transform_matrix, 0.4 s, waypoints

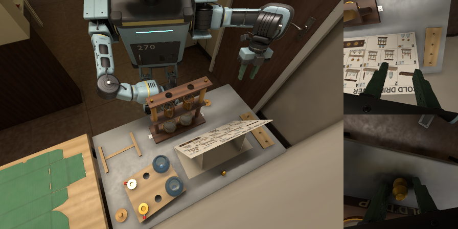R 328 52 732, 0 0 -100, -71 71 0, 39. L 402 385 1100, 18 0 -98, 1 100 0, 42. Base. Camera 866 4 1604, -51 6 -86, 11 99 0
right matrix: -0.707 -0.707 0.001 0.328 -0.707 0.707 0.000 0.052 -0.001 -0.001 -1.000 0.732; gripper: 0.039
left matrix: -0.983 0.009 0.181 0.402 0.009 1.000 -0.001 0.385 -0.181 0.001 -0.983 1.100; gripper: 0.042
base: 0.000 0.000 0.000

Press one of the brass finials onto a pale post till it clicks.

right gripper: 0.000
left matrix: -0.983 0.009 0.181 0.402 0.009 1.000 -0.001 0.384 -0.181 0.001 -0.983 1.100
